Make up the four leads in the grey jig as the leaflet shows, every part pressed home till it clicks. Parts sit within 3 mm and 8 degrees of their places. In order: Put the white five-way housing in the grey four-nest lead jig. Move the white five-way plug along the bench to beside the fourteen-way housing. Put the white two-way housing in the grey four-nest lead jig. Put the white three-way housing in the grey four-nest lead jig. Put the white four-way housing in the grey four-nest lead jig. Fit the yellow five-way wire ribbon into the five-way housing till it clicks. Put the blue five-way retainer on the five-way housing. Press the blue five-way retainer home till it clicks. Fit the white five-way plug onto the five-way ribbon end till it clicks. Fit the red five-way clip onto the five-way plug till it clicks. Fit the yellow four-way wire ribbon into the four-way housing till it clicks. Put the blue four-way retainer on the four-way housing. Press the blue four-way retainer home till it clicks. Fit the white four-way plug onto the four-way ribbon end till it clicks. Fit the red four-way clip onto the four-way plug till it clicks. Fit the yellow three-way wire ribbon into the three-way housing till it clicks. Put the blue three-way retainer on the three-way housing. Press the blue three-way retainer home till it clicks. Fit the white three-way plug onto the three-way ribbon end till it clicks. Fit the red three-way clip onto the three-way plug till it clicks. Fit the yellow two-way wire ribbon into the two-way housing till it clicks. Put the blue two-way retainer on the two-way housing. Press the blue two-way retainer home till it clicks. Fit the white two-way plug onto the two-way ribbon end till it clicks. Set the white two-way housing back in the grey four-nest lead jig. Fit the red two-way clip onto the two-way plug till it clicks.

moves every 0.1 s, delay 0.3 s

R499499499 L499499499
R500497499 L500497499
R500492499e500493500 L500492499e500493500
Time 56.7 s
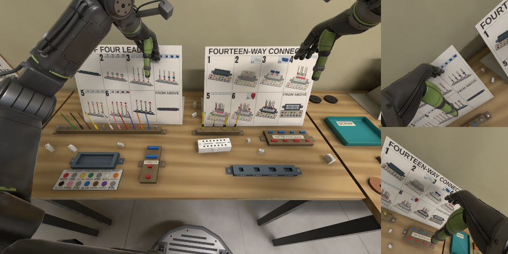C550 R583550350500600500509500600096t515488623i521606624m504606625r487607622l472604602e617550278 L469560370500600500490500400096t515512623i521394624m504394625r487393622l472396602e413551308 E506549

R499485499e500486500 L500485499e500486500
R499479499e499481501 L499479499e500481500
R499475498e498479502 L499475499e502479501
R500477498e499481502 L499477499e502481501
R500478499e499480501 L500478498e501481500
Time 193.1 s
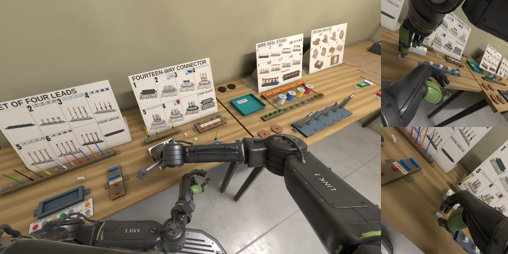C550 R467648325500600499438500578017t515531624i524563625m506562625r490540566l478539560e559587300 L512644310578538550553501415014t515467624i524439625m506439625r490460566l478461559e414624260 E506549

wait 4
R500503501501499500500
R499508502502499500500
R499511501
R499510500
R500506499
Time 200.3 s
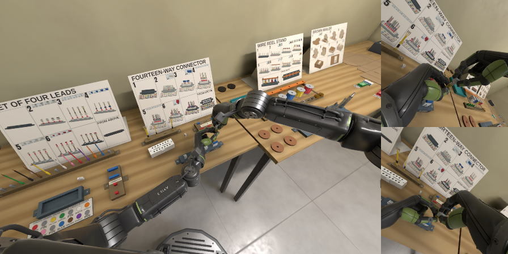C549 R527618357495600504454494589004t515537624i523557626m507556625r490542558l478541553e605563291 L526630358583506555555501416000t515459624i524446625m506446625r490460564l479460558e441629264 E506549

Lr500500497l500500498
hold
Lr500499497l500499498
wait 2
R498499500499499499500 Lt501489496r500499499l500499498
R497500502498498499500
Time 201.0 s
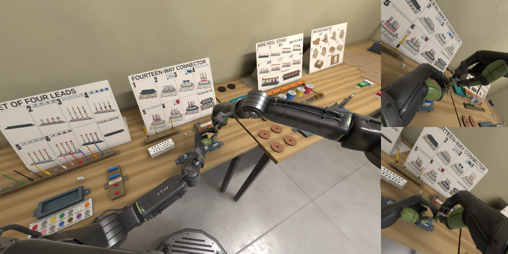C549 R527618357495600504454494589004t515537624i523557626m507556625r490542558l478541553e605563291 L526630358583506555555501416000t515458624i523446625m506447625r490460558l478460553e441629264 E506549

R497500501498499499500
Lr500499499
hold
hold
hold
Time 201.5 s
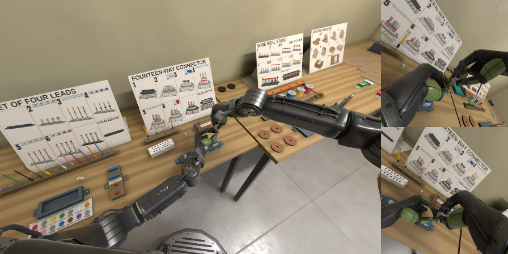C549 R526618358497600502452497588004t515537624i523557626m507556625r490542558l478541553e603563292 L526630358583506555555501416000t515458624i523446625m506447625r490458557l478459551e441629264 E506549

hold
hold
hold
hold
hold
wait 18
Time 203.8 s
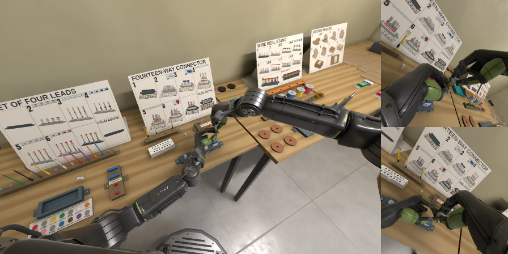C549 R526618358497600502453497588004t515537624i523557626m507556625r490542558l478541553e603563292 L526630358583506555555501416000t515458624i523446625m506447625r490458556l478459551e441629264 E506549

hold
hold
hold
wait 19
Lt500490496m500508496r499499499
hold
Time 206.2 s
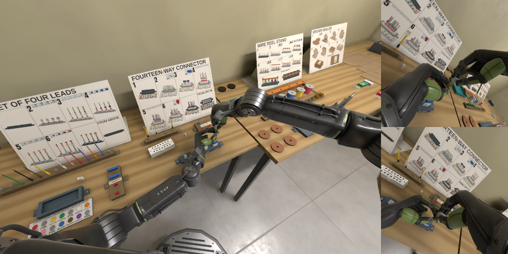C549 R526618358497600502453497588004t515537624i523557626m507556625r490542558l478541553e603563292 L526630358583506555555501416000t515458624i523446625m506447625r490458556l478459551e441629264 E506549

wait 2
R499500500
R499501500
R499502499
R500502499
R500501499
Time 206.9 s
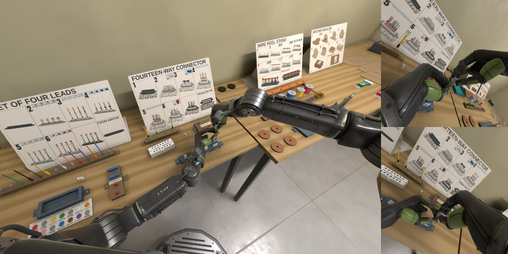C549 R526619358497600502452497588004t515537624i523557626m507556625r490542558l478541553e603563292 L526630358583506555555501416000t515459624i523447625m507447625r489457556l478458551e441629264 E506549

R500501499
R500501497501500501500 L500498498502500500500
R501500496503500501500 L500498497503500501500
Lt502488496i500504499
hold
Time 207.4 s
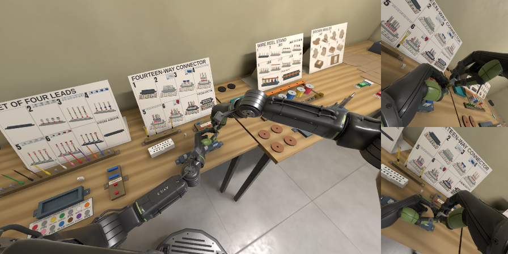C549 R526620358496600502453496588004t515537624i523556626m507556625r490542558l478541553e604564292 L526630358583505555555502416000t514459624i523447625m507448625r489457556l478458551e441629264 E506549

R499499499
hold
hold
hold
hold
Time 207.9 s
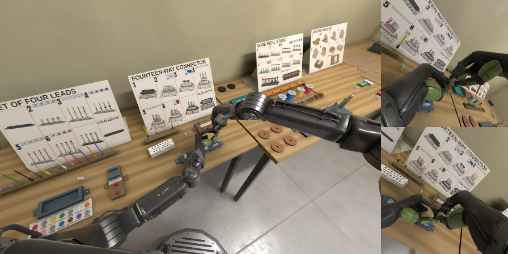C549 R527620357496600504452494588004t515537624i523556626m507556625r490542558l478541553e604564291 L526630357583505555555504416000t515459624i524446625m507448625r489457556l478458551e441629264 E506549

hold
hold
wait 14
R499500499500500501500t501509497i500496498m499496498
R500501499t502517494i499492497m499492497 Lt503488496i498505498
R500502499t503525489i498488495m499488494
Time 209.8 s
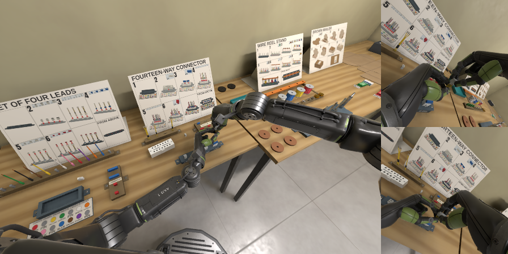C549 R527620357496600504452494588004t515537624i523556626m507556625r490542558l478541553e604564291 L526630357583505555555504416000t515459624i524446625m507448625r489457556l478458551e441629263 E506549

R500504499r500501499l500501499 L500498499
R499505498i497488495
R499506498m499487494r500501499
R500507498r500500499l500500499
R500508498
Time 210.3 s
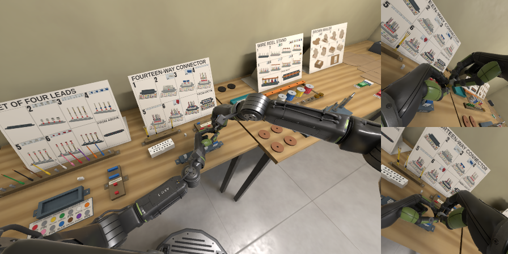C549 R527620357495600504453493588002t515539624i524556625m506556625r490543557l478542552e605565291 L526630357583505555555504416000t516459624i523446625m507448625r489457556l478458551e441629264 E506549

R500509498
R500510497
hold
hold
hold
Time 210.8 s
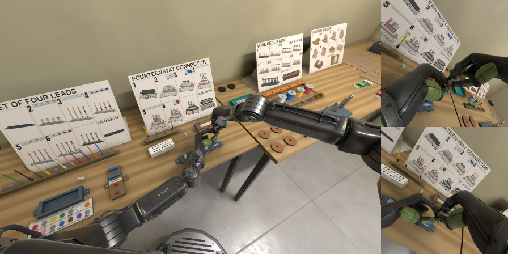C550 R526623355494600505453493588002t515539624i524556625m507556625r490543556l478542551e603567288 L525631355584505554554504416000t516459624i523446625m507448625r489457556l478458551e440630262 E506549

hold
R500503498 Lt502488496i499506498m499505497
R500500498
R499498498
R499497499
Rm498486493
hold
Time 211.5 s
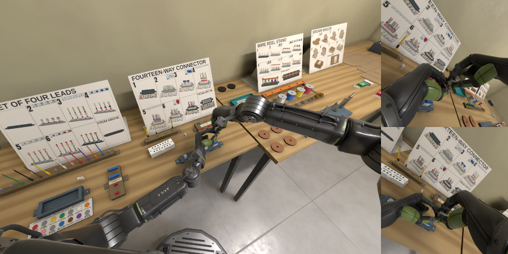C550 R526623355495600505453493588002t515539624i524556625m507556625r490543556l478542551e603567288 L525631355584505554554504416000t516459624i523446625m507448624r489457556l478458551e440630262 E506549

R499499498
hold
hold
Rt502521492i498489496m500489494
Rt502518494i498491497m500490495
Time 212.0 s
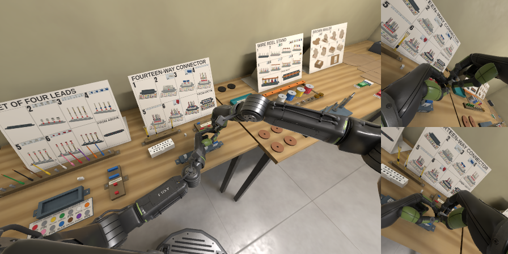C549 R527621357495600504452494588002t515539624i524556625m505556625r490543556l478542551e605566291 L526630357583505555555504416000t516459624i523446625m506448624r489457556l478458551e442629264 E506549

Rt501515495i499492497m500491496
Rt501514495m500492496
Rt501513495i499493497
Rt501512496i499494498m500493497 Lt501488496m499505498
Rt501511496i499495498
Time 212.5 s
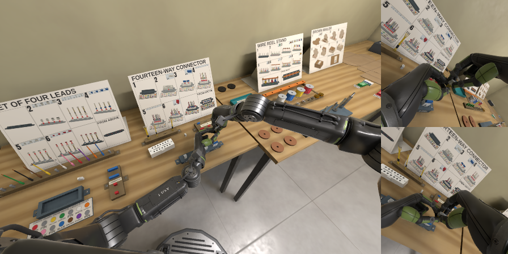C549 R527621357495600504453494588003t515538624i524556625m506556625r490543556l478542551e605566291 L526630357583505555555504416000t516459624i523446625m506448624r489457556l478458551e442629264 E506549

Rt501510497i499496499m500494497 Lt500490496i500504498m499504498
Rt501508498m500495498 L499499499501500499500t500492497i500503498m500503498e506502493
R498499498501500500500t500507498i499497499m500496498 Lt500494498i500503499e511504487
Rt500506498 L499499499501500500500t501495498i499502499m500502499e511503488
Rt500506498m499497498r500500501l501500501 L499499499t501496498r500500501l501500501e508502491
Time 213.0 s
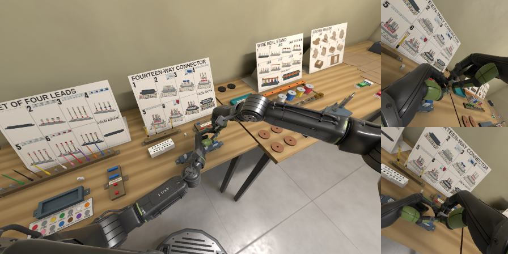C549 R527621357495600504453494588003t515537624i524556625m506556625r490543556l478542551e605566291 L526630357583505555555504416000t515459624i524446625m506447625r489457556l478458551e442629264 E506549

R499500499501500499500t501505498i499498499l501499501 Lt501496499
Rm500497499r500499502l501499502 Lt501497499r500501502l501501502
Lm500502499r500501502
Rt500505499m500498500r500499502 Li500501500l500501502
Rm500498499l500500501 Lt500497499r500500501
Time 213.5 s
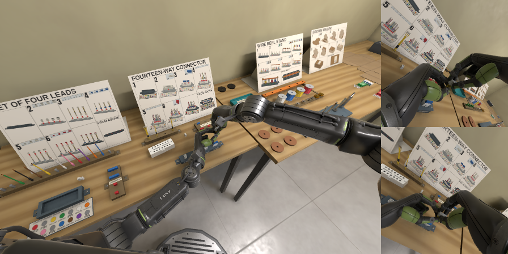C549 R527622357495600505453493588004t515537624i524556625m506556625r490543557l478542552e605566291 L526630357584504555555505416000t515460624i524446625m506447625r490457557l478458551e446630258 E506549

Ri500498500 Lr500500501
Rr500500501 L499498499l501500501
L499497499r500500501
Rl501499501
R499499499
hold
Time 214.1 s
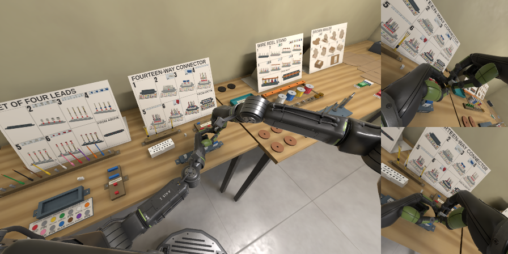C549 R527622357495600506453493588005t515537625i524556626m507556625r490541559l478541554e605566291 L526630357584504555555505416000t515460624i524446625m506447625r490458559l478460554e446630258 E506549

hold
Rt500502500i500499500m500499500 Lt501499500i500501500m500501500
Rt501500500i500499500m500499500 Lt500501500i500500501m500501500
Rt500498500i500502500m500502500 Lt500502500i500498500m500498500
Rt500496500i500505500m500505500 Lt500504500i500495500m500495500
Lt500504500i500494500
Rm500503500 Lt500503500i500496500
Ri500502500 Lt500501500
hold
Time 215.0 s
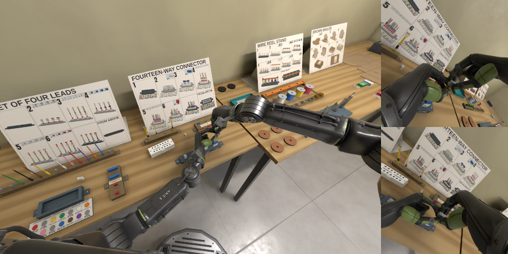C549 R527621357495600506453493588009t515534625i524558626m507558625r490541560l479540554e605566291 L526630357584504555555505416003t514463624i524444625m506445625r490458560l479460554e446630258 E506549

hold
Ri500501500
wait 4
L499500499
Li501500499
hold
hold
Ri500499500 Li500500501
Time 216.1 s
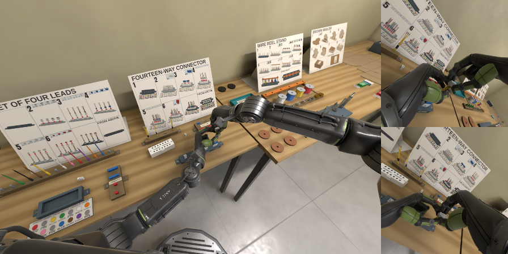C549 R527622357495600506453493588015t515532625i524562626m507561625r490541560l479540554e605566291 L526630357584504555555505416010t514465624i524440625m506441625r490458560l479460554e446630258 E506549

R499498499 Li499500501
R499494499
R499489499i500501500r500500501l500500501 Lm500499500r500500501l500500501
R499488499500501500500r500500502l500500502e501491501 Lt500501500r500500502l500501502
R499490499i500501500r500500503l500499504 Lm500499500l501502503
R499494499i500499500 Lm500499500r500500502l501501503
Ri500499500r500500502l500500502 Lt501501500r500500502
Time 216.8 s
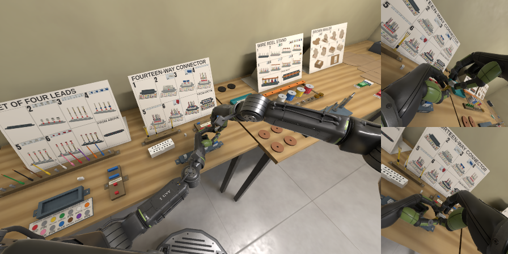C549 R527619357495600506453493588014t515532625i524561626m507561625r490541560l479540555e605565291 L526630357584504555555505416010t514465624i524440625m506441625r490458560l479460555e446630258 E506549

Rr500500502l500500501 Lr500500502
Rl500500501 Lr500500502l500500501
Ll500500501
Rt500496501i500507502m499497497 Lr500501501l500500501
Rt500482502i498521503m498486485r500499501 Lr500501501
Rt500467501i497534501m499481466
Rt500464498i494534497m501487458
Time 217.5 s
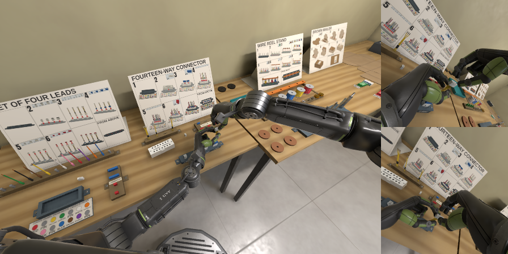C549 R527617357495600506453493588014t515532625i524561626m507561625r490541565l478539559e605563291 L526630357584504555555505416012t515467624i524440625m506440625r490458565l479461559e446630258 E506549

Rt500473496i494523495m501496470
Ri495511496
Rm500501495
Rm500501496
hold
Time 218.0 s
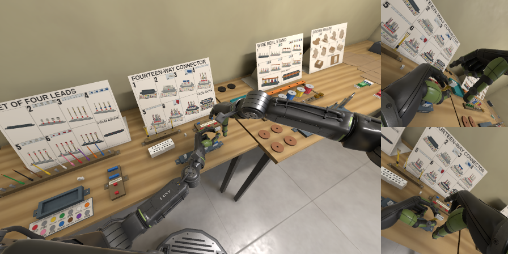C549 R527617357495600506453493588064t515493625i518602625m506542580r490540566l478539559e605563291 L526630357584504555555505416012t515467624i524440625m506440625r490459566l479461559e446630258 E506549

hold
hold
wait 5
R496493510t500511501i499490502
R493489522t500516500i499481497
R487491533500500500500t500515497i499483495
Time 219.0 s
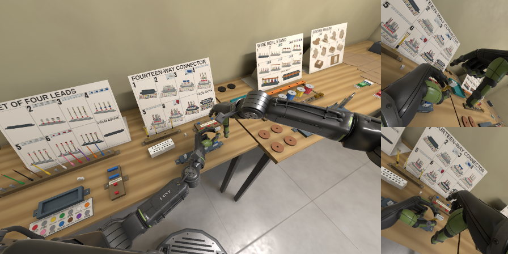C549 R527617357495600506453493588072t515488623i516606623m506543574r490540566l478539559e605563291 L526630357584504555555505416012t515467624i524440625m506440625r490459566l479461559e446630258 E506549

R483497541t500512492i500485486
R480504544500501500500t501513484i502488486
R480513541t501511486i502489490
R482525532t501511491i502490496e460511516
R486535522500500500500t501510497i501488500
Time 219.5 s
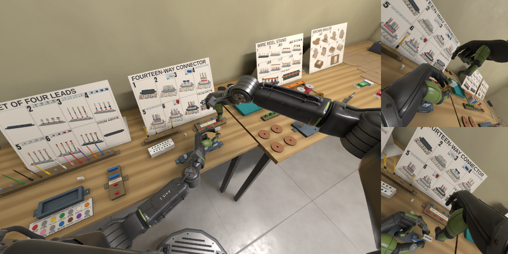C549 R521615373495600505454494588039t515508618i515581614m506543574r490540566l478539559e595562298 L526630357583504555555505416012t515467624i524440625m506440625r490459566l479461559e446630258 E506549

R491543508500500499500t501512499i501490500
R496547496500501498500i501495500
R499544489499501498500i501497500
R501538488498500498500t500501500i500499499
R501529492499500498500t500496499i500496498r500500499
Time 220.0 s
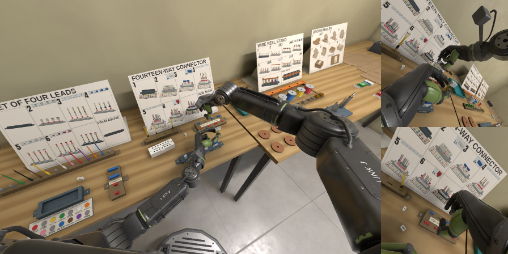C550 R513636382497600503455496589011t517528606i518564608m506543574r490540566l478539559e574573302 L525631354584504554554505416012t515467624i524440625m506440625r490459566l479461559e444631256 E506549

R500519496t500499500i499500500r499500500
R500509498500500499500t500501500i500498500
R500502499t501506498i501496498m500500498r500500498l500501498
Rt500501500i500499500m500501500r500500501l501500500
Rt500501501i499502501r500500501
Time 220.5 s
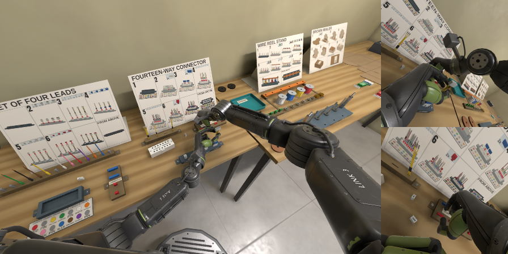C550 R513650379499600501455499589010t517528606i518562607m506543574r490540566l478539559e571580300 L525631354584504554554505416012t515467624i524440625m506440625r490459566l479461559e444631256 E506549

Rl500500501
Ri500501500m500500501
hold
hold
hold
hold
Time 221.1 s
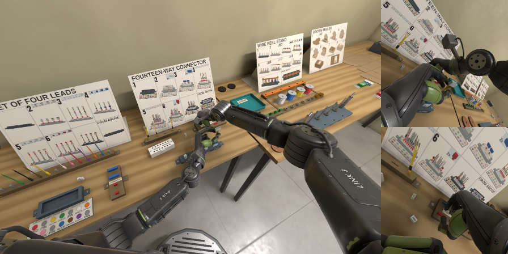C550 R513650379500600501455499589007t517531607i518562607m506544574r490540566l478539559e571580300 L525631355584504554554505416012t515467624i524440625m506440625r490459566l479461559e444631256 E506549

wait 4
R500503499
R499508500
R499511500
R500510500
R500505499
R499501498
hold
Ri499502501
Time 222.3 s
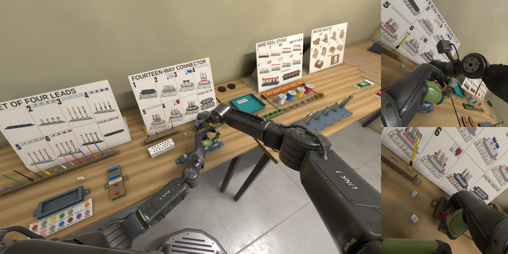C550 R513655380500600501455499589006t517531607i518562607m506544574r490540566l478539559e568583300 L525631355584504554554505416012t515467624i524440625m506440625r490459566l479461559e444631256 E506549

hold
Rt500505500i500497501
Ri500496501
Ri500495500
Rt500502500i500495500
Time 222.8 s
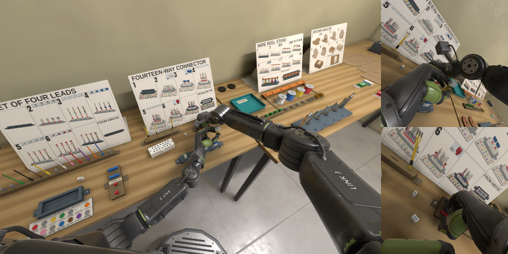C550 R513655380499600501455499589006t517531607i518562607m506544574r490540566l478539559e568583300 L525631355584504554554505416012t515467624i524440625m506440625r490459566l479461559e444631256 E506549

Ri500495500
Rt500501499i500495500
Rt500498499i500499500
Rt500501498i500499498m500500499r500500499l501500499
Rt501503498i501498498m500500497r500500497l501500497
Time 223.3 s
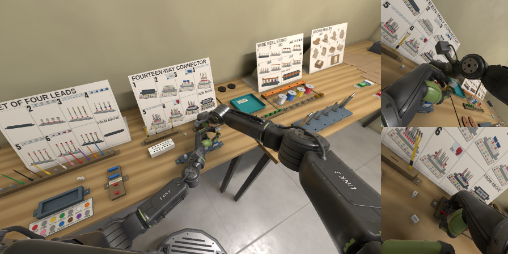C550 R513655380499600501455499589000t517536607i519555608m506543574r490540566l478539559e568583300 L525631355584504554554505416012t515467624i524440625m506440625r490459566l479461559e444631256 E506549

hold
Ri500497499m500500497r500500497l501500497
Rm500500497r500500497
Rm500500497l500500498
R500498499m500500497r500500497l500500498
